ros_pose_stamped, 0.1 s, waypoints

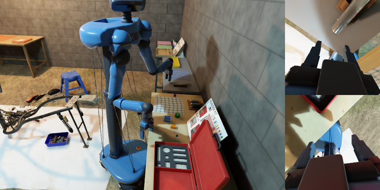R 299 -284 95, 0 0 -100, -34 -94 0, 94. L 255 686 86, 0 0 -100, 68 -73 0, 56. Base. Camera 559 -1193 980, -27 82 -51, 95 32 2
right_pose: {position: {x: 0.2992, y: -0.2844, z: 0.0946}, orientation: {x: 0.985, y: -0.173, z: 0.001, w: 0.000}}
right_gripper: {position: 0.0940}
left_pose: {position: {x: 0.2545, y: 0.6855, z: 0.0860}, orientation: {x: -0.930, y: -0.367, z: -0.002, w: 0.000}}
left_gripper: {position: 0.0560}
base: {forward: 0.0000, left: 0.0000, turn_left: 0.000}

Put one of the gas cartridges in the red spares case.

right_pose: {position: {x: 0.2954, y: -0.2845, z: 0.0951}, orientation: {x: 0.985, y: -0.173, z: 0.002, w: 0.000}}
left_pose: {position: {x: 0.2506, y: 0.6854, z: 0.0865}, orientation: {x: -0.930, y: -0.367, z: -0.003, w: 0.000}}
base: {forward: 0.0296, left: -0.0459, turn_left: -0.239}
